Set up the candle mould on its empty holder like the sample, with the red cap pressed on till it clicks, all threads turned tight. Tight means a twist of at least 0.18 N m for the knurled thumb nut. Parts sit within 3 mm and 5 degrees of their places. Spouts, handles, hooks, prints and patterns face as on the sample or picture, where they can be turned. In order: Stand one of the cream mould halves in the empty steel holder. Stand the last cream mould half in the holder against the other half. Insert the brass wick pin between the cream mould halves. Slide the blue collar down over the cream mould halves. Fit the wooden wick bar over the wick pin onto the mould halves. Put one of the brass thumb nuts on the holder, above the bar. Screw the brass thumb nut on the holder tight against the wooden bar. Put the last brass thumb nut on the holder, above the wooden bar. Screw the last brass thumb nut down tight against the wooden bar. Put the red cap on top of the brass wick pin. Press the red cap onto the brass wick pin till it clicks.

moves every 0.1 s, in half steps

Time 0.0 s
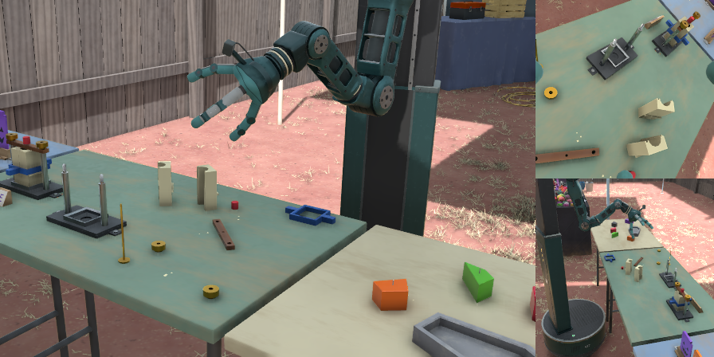C519 R473575566421559515517498598148t500416653i573542653m427542653e560575615

hold
R500494500
R500480500e500482500
R500464500e500464500
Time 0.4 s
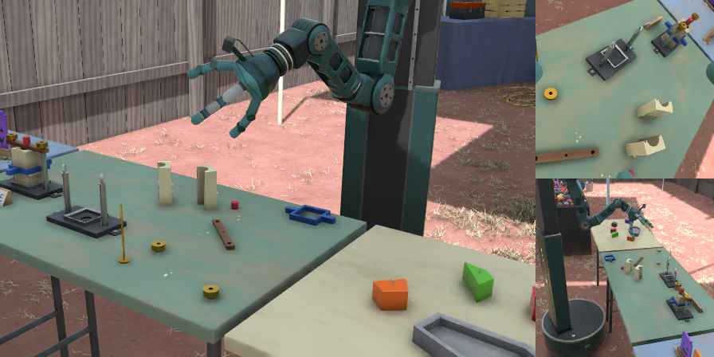C519 R473572566421559515517498598148t500416653i573542653m427542653e560574615

R500450500e499454498
R501448502e496456497
R500452500e499456498
R500464500e504456503
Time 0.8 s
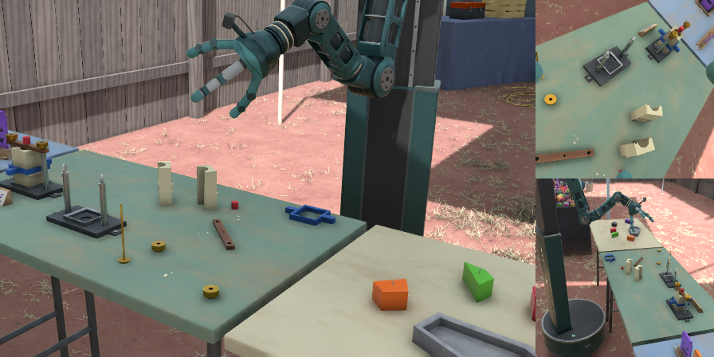C519 R473562566421559515517498598148t500416653i573542653m427542653e560564614

R500480500e505466506
hold
hold
hold
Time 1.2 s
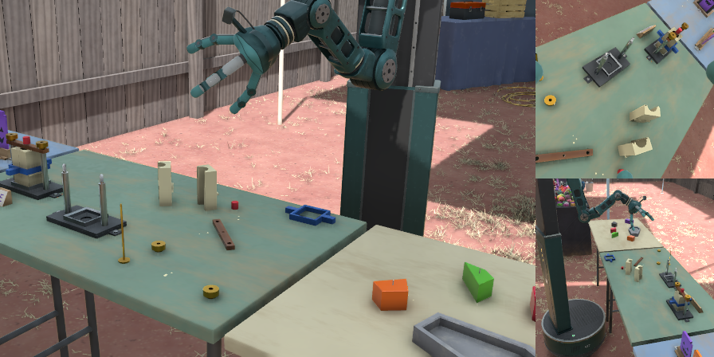C519 R473560566421559515517498598148t500416653i573542653m427542653e560560615

hold
R502498499499500498500
R506504499496496488500t500506500i495497500m505497500
R513510500493492474500t500512500i490494500m510494500
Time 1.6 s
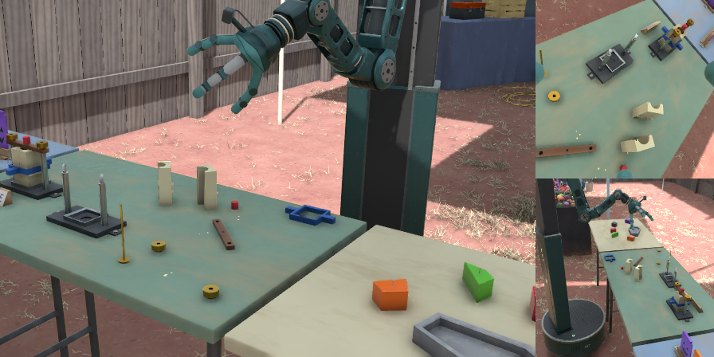C519 R474561565424564513516499599145t500419653i570540653m430540653e560560615

R523518501490486460500t500511500i490494500m510494500
R530524502488482450500t500509500i491495500m509495500
R537532501486478447500t500506500i491495500m509495500
R544538502486474447500t500505500i491495500m509495500
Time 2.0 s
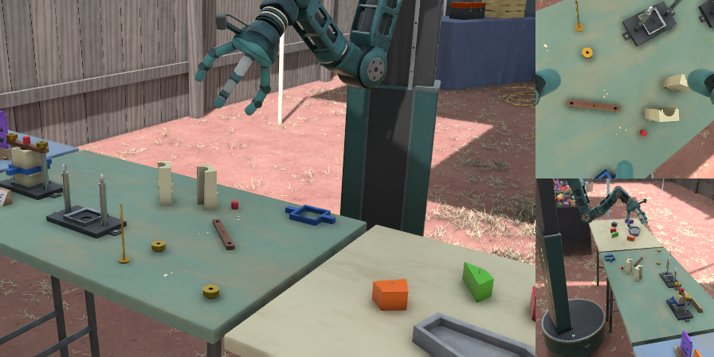C519 R481567565450586497502504600117t500432653i557533653m443533653e554559614

R556550503487470453500t500505500i491495500m509495500
R569560502490464463500t500507500i491495500m509495500
R580570501493462479500t500508500i490495500m509495500
R583572500495464496500t500508500i490494500m510494500
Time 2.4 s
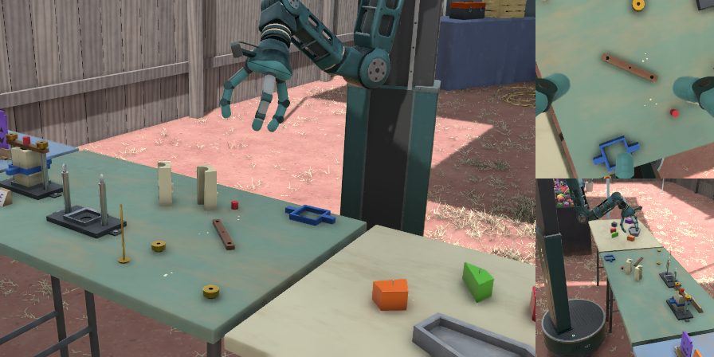C519 R496581565472594482479512597095t500440653i546527653m453527653e557560619

R580568499495466507500t500508500i490494500m510494500
R572560499493470513500t500508500i490494500m510494500
R555546501491476509500t500508500i489494500m510494500
R538534503492484506500t500509500i489494500m511494500
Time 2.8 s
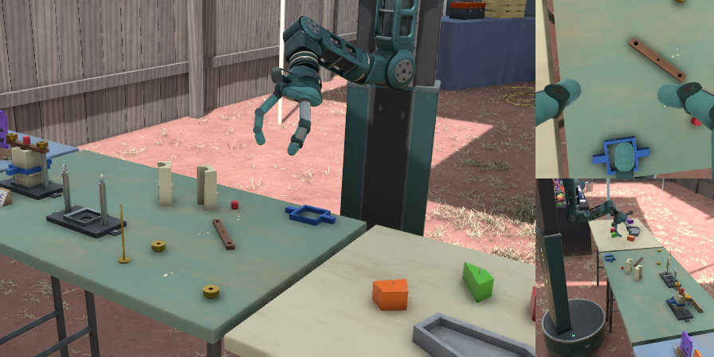C519 R510592565470591472459515590070t500450653i534520653m465520653e573562628

R518518500495492503500t500512500i489494500m511494500
Rt500512500i489493500m511493500
Rt500513500i495497500m505497500
Rt500513499i495497499m506497499
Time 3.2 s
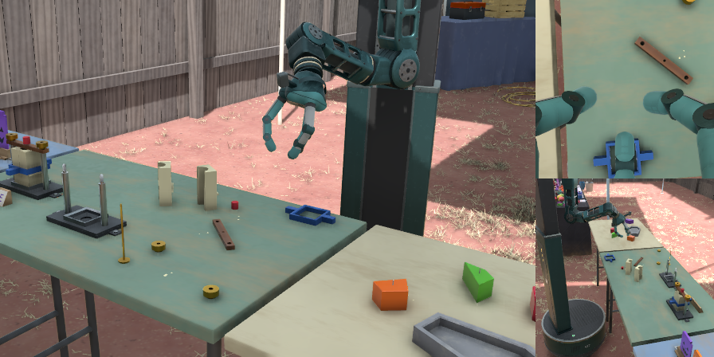C519 R511593565470591470457516589044t500465653i524514653m476514653e576561629

Rt500510499i498499499m502499499
Rt500509497i486492494m515492494
Rt500501500i499500500m501499500
Rt500501501i501500501m499500501
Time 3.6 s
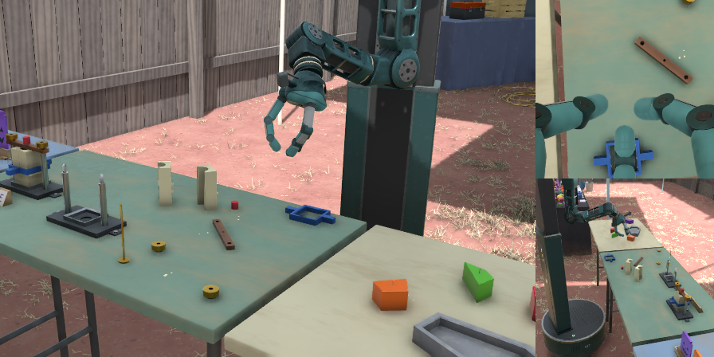C519 R511593565470591470457516589028t500474651i517510651m483510651e576562629

Rt500510497i491495496m509495496
Rt500502500i502501501m497501501 B500500496
Rt500506498i492495497m508495497 B499500490
Rt500496502i507504503m493504503 B498500482
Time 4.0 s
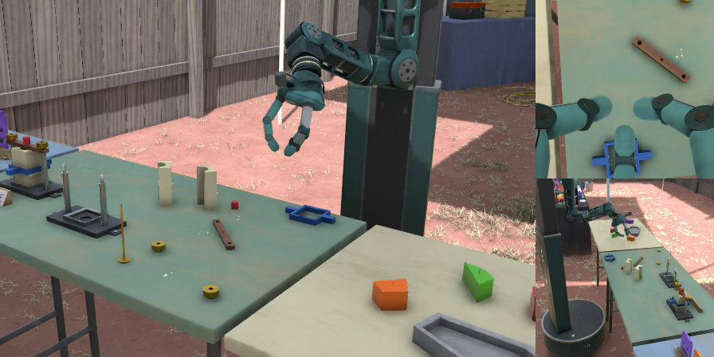C519 R510593566470591471459516590020t500479651i514508650m486508650e576562629

B498500475
R499500503 B497500468
R499500503 B497500462
B496500456
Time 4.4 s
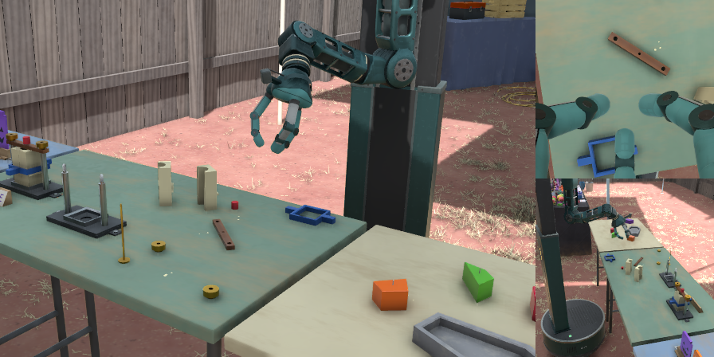C519 R503593574467591473468516593031t500476652i520512652m480512652e575562631

B495500449
B494500443
B494500438
B494500434
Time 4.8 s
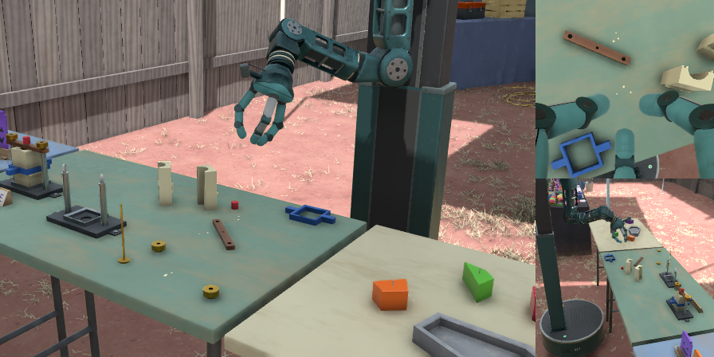C519 R493593590463591479484516597031t500476652i520512652m480512652e573562633

R498500501 B494500430
B494501425
B493501422
B492501418
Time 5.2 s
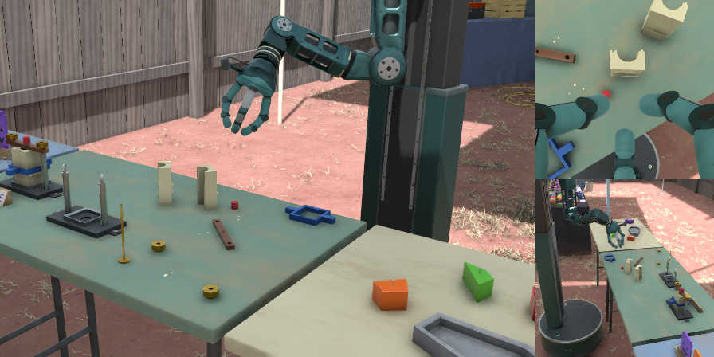C519 R483593612460591488505516599031t500476652i520512652m480512652e571562637

B492501416
B492501413
B492501412
B492501412
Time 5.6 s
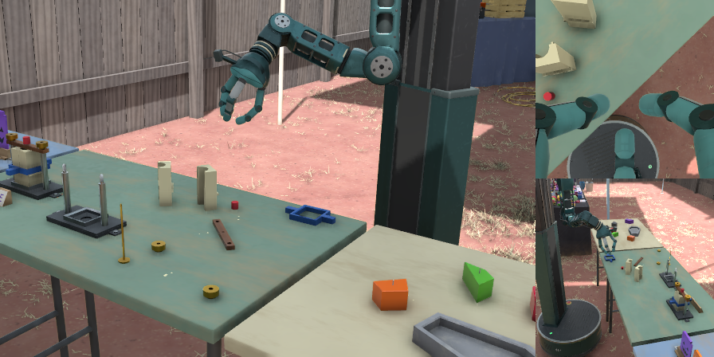C519 R479593640458591498530516594031t500476652i520512652m480512652e571562642

B492501411
B492501411
B492501412
B492501414
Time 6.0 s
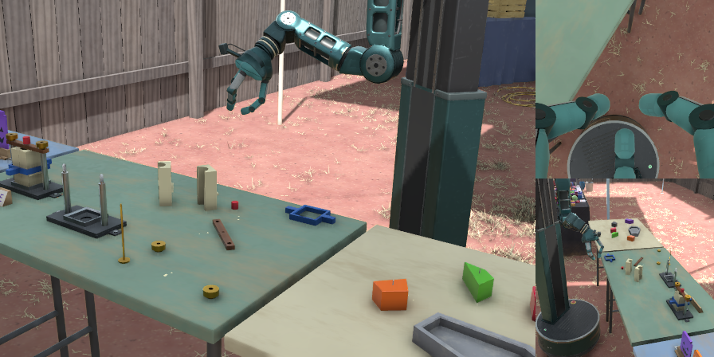C519 R482593668459591509553516584031t500476652i520512652m480512652e571562646

B492501416
B493501419
B493501422
B493501425
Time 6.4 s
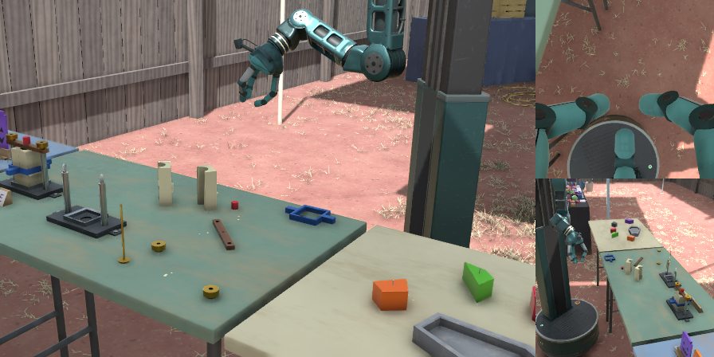C519 R491593692462591518571516569031t500476652i520512652m480512652e573562651

B494501428
B494501433
B495501438
B495501444
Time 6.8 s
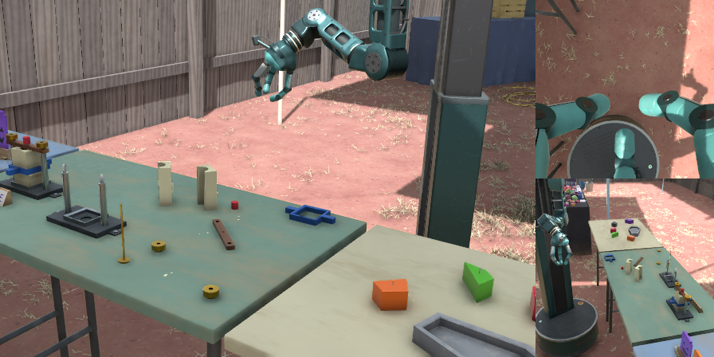C519 R503593710466591525582516554031t500476652i520512652m480512652e575562654

B496501450
R499500498 B496501455
B497501462
B497501468
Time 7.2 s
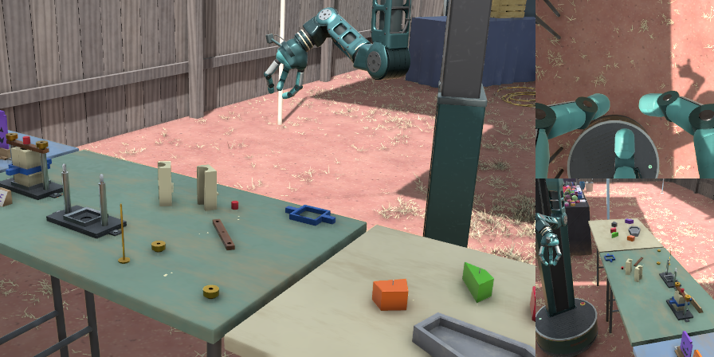C519 R512593720469591529589516544031t500476652i520512652m480512652e576562656

B498501475
B498501482
R499500498 B499501489
B501501495
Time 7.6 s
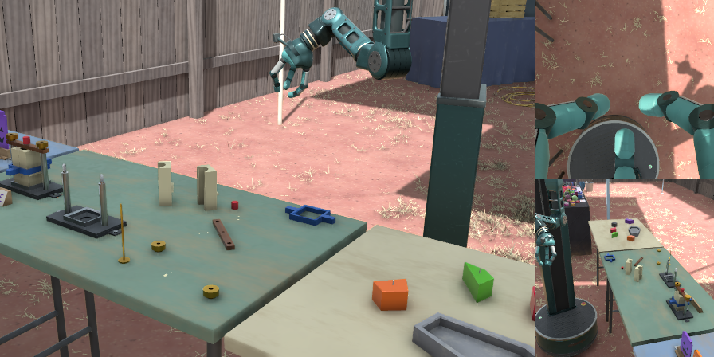C519 R515593724471591531590516540031t500476652i520512652m480512652e577562656

B506501499
B515501499
B526500498
B537500495
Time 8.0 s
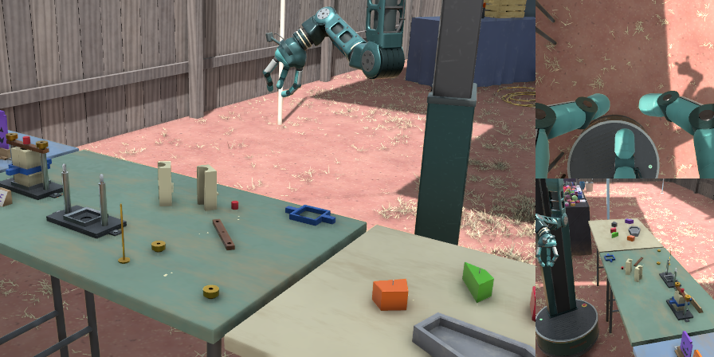C519 R509593725470590531590516540031t500476652i520512652m480512652e572561658

B546500493
B553500494
B560499494
B565499494
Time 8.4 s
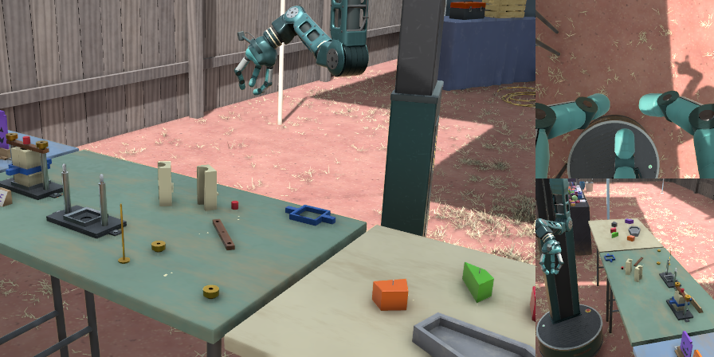C519 R486593732471591531590516540031t500476652i520512652m480512652e552562664

B569499495
B571499496
B572499497
B570499498
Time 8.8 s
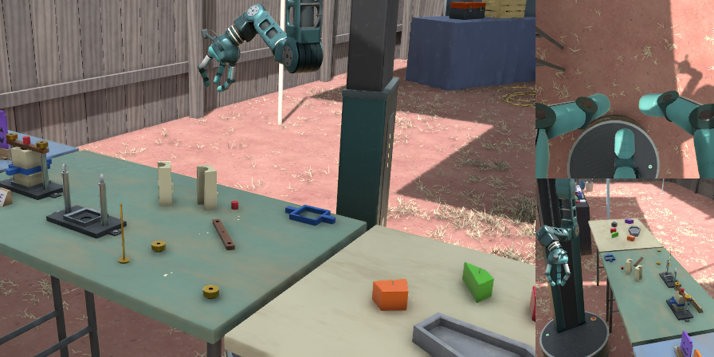C519 R458593742471591531591516539031t500476652i520512652m480512652e524562674

B567499498
R502498499 B562499499
B557499500
B549499501
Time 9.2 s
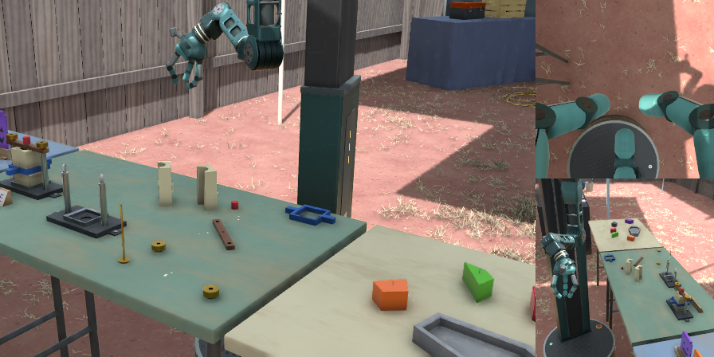C519 R435593750471591531591515539031t500476652i520512652m480512652e499562682

B541499501
B531499501
B521499502
B511499502
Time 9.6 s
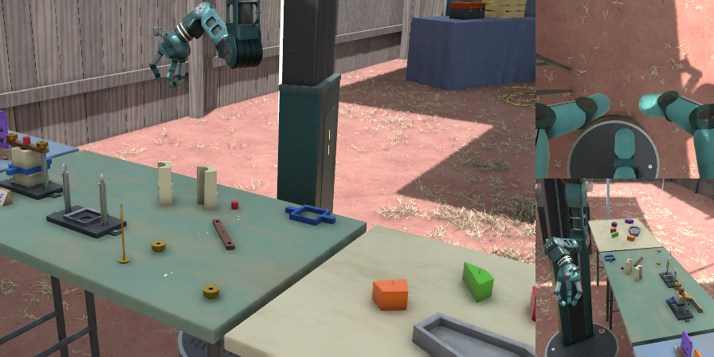C519 R423594754472591531591515539031t500476652i520512652m480512652e486562686

B503499504
B500499509
B499499515
B500499522
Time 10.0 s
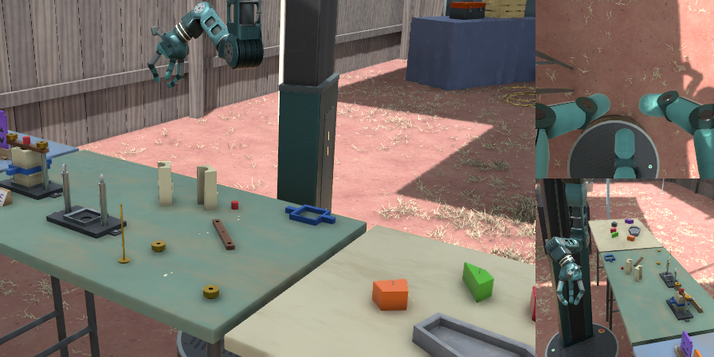C519 R422593752470591530590516542031t500476652i520512652m480512652e485562686

B500499529
B500499537
R499500498 B500499543
B500499549
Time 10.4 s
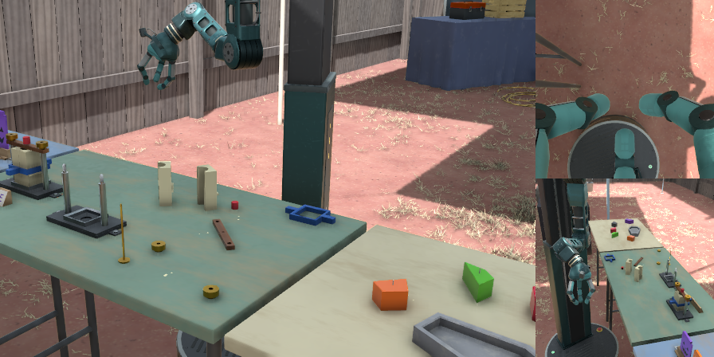C519 R415593743467591527584516551031t500476652i520512652m480512652e485562685

R501500497500498500500 B500499555
B500499561
B500499566
B500499570
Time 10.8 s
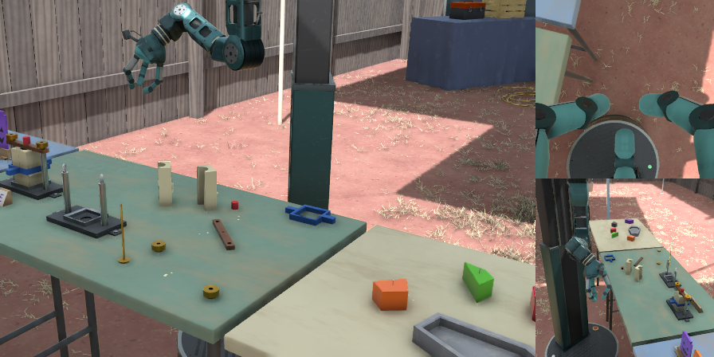C519 R406593726463591520573516566031t500476652i520512652m480512652e486562682

B500499574
B501499578
B501499582
R499500498 B501499585
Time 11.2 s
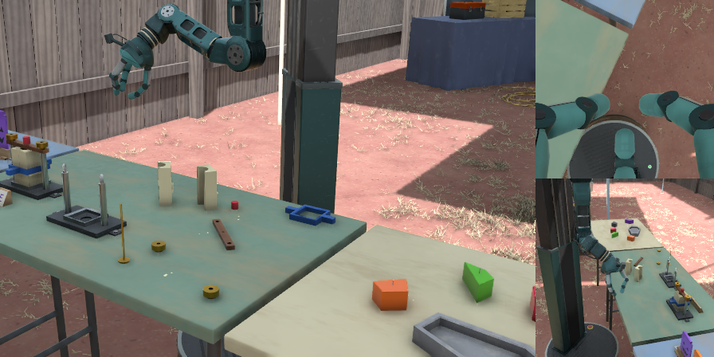C519 R399593703459591511557516581031t500476652i520512652m480512652e487562678

B500499587
B500499588
B500499588
B501499589
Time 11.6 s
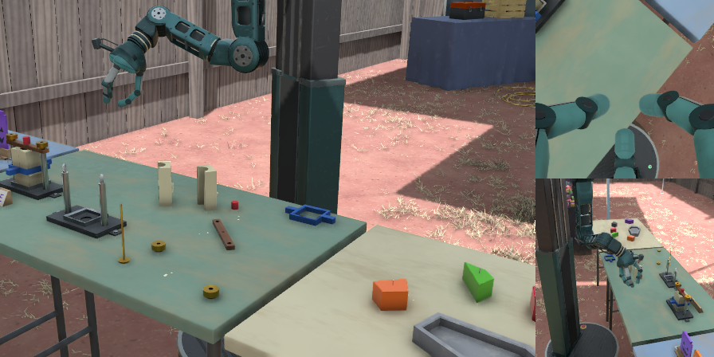C519 R398593676458591500534516593031t500476652i520512652m480512652e489562675

B501499588
B501499588
B501499587
B501499584
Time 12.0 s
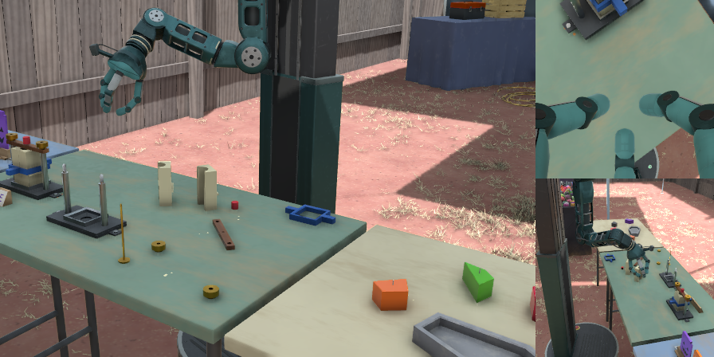C519 R404593651459591490510515598031t500476652i520512652m480512652e492562672

B501499581
B501498578
B501498574
B501498569
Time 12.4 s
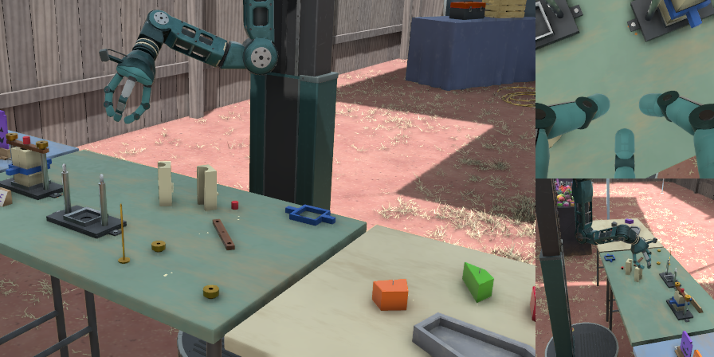C519 R414593630462591481488515598031t500476652i520512652m480512652e495562670

B501498564
B501498559
B501498554
R498498501 B501498548
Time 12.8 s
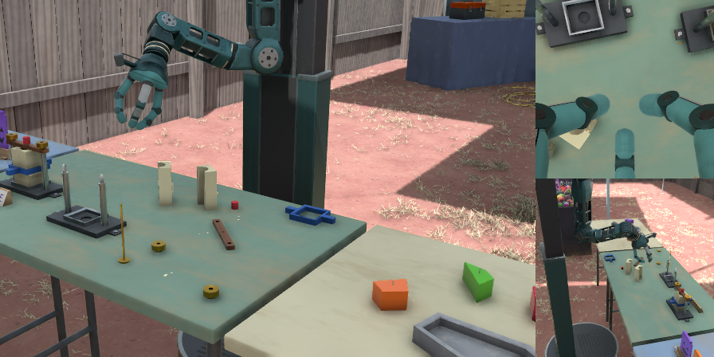C519 R424593616466591475472515595031t500476652i520512652m480512652e498562669

B501498542
R498500501 B501498535
B501498528
B500498521
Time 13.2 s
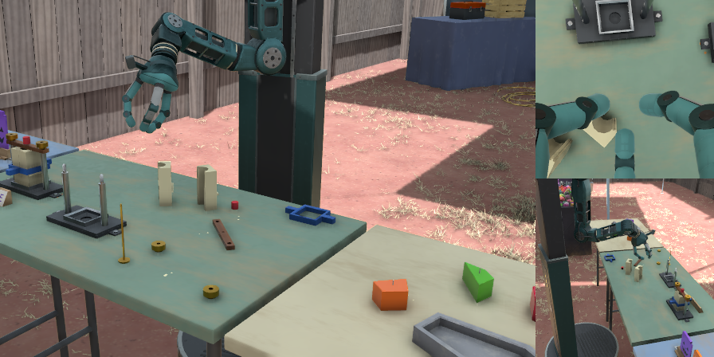C519 R431593609469591472463516592031t500476652i520512652m480512652e500562668

B500498514
R499500503
hold
hold
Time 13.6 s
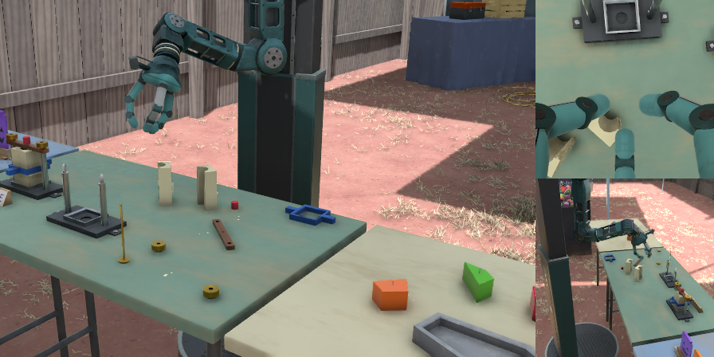C519 R432593608469591471461516591031t500476652i520512652m480512652e500562668

hold
hold
hold
R515502499507494496500 B500500500
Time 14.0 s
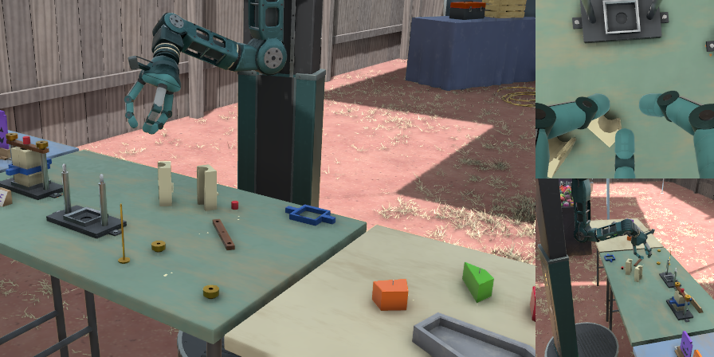C519 R432593608469591472461515591031t500476652i520512652m480512652e500562668

R534504496517486493500
R562508493522474491500
R583512491524464490500
R598516489528458492500
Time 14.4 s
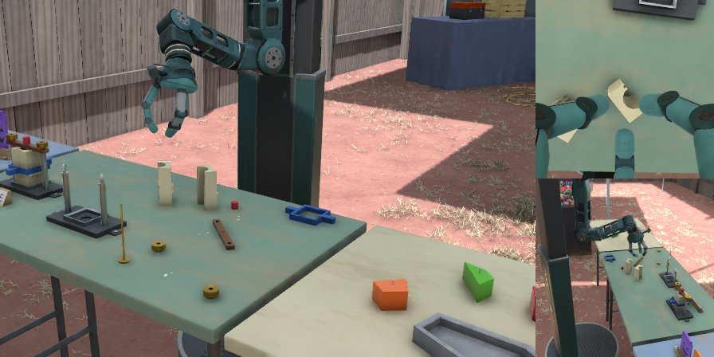C519 R446596606480596481444504583031t500476652i520512652m480512652e499562668

R604520488534458496500
R594522490544464498500
R575526488552472500500
R558530486556480500500
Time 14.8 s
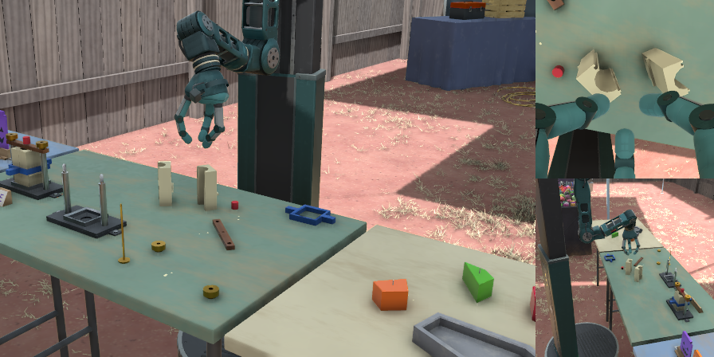C519 R464601605481598509426480564031t500476652i520512652m479512652e496562666

R545536488555484498500
R529538491546490497500
R514536497532496492500
R504522500515498494500
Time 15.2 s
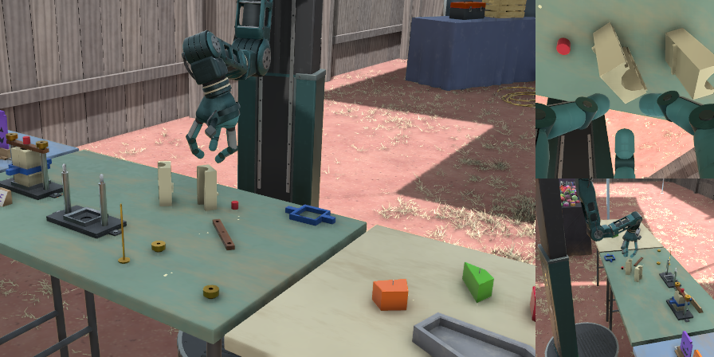C519 R470608604483591537422464551031t500476652i520512652m479512652e491561654

hold
hold
R500500500
R500502500
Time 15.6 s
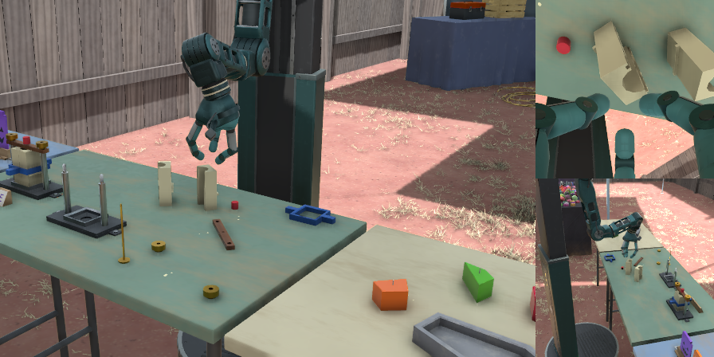C519 R470608605483591537421465551031t500476652i520512652m479512652e490560653

R500516500
R499530503500502500500
R499540503
R499542503
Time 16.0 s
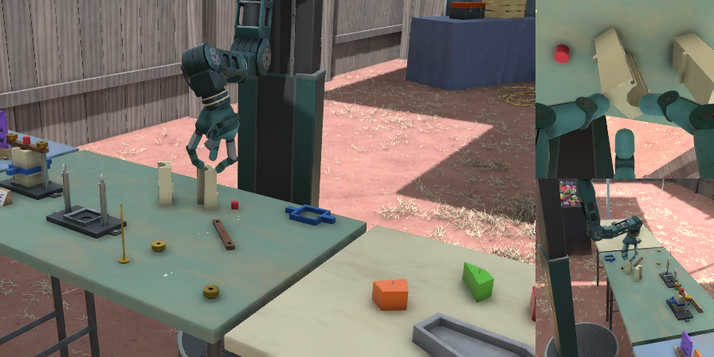C519 R470615605483591537422465551031t500476652i520512652m479512652e490561653

R500538500
R500530500
R500516500
hold
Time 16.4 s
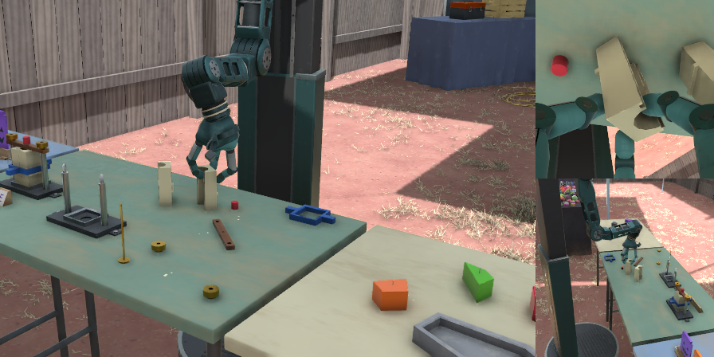C519 R470620605483591537422465551031t500476652i520512652m479512652e491561654

R500500500
hold
Ri491495500
Ri491495501
Ri490494500
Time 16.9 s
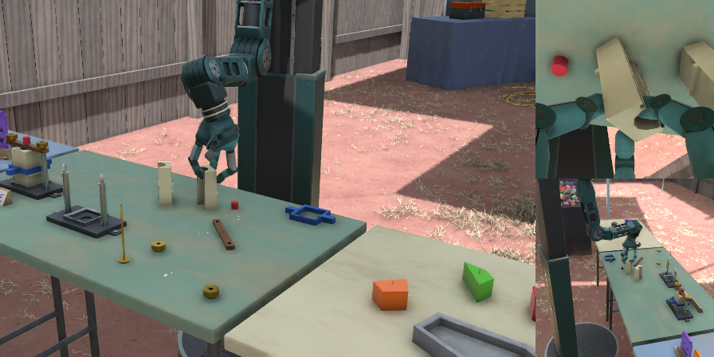C519 R470620605483591537422465551026t500476652i514508653m479512652e491561654

hold
Ri493496498
Ri491495497
Ri488493496
Ri487492494
Ri486492492
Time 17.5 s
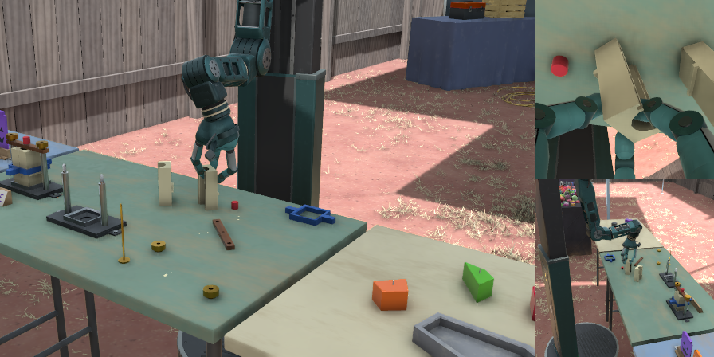C519 R470620605483591537422465551025t500475652i510506654m478513653e491561654

Rt500501500i485492490
Ri487492491m502499499
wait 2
R499482498499498498500
R494462497495496498500
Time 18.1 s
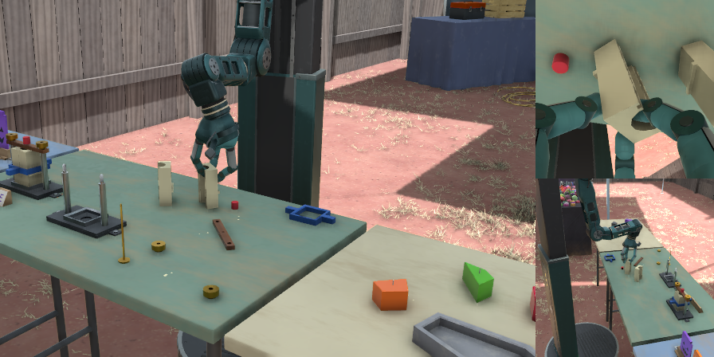C519 R470618605483592536421466551024t500475653i510506653m479512652e491561654

R476448488483490498500
R456446480472482499500
R441452474463476499500
R434464473462472501500
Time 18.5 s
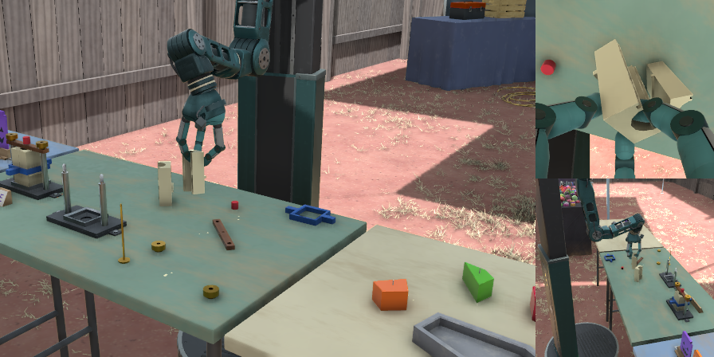C519 R460608600481597513414477546024t500475653i510506653m479512652e490561655

R428478474464468505500
R424486474466464509500
R422492475472462512500
R421498478477460516500
